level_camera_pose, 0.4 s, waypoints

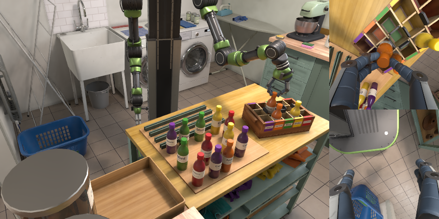R -188 1158 1548, 1 100 -9, 15 -9 -98, 126, tips 0 -75 146, 12 74 147, -12 74 147. L 590 655 1139, -5 100 4, 85 7 -52, 17, tips 0 17 145, 12 -17 146, -12 -16 147. Base. Camera 1731, 1 56 83, 100 -1 0
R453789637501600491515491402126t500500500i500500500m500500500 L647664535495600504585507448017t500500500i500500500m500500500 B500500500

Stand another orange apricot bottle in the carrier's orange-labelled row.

L647673535495600504585507448003t500494498i500505498m500505498
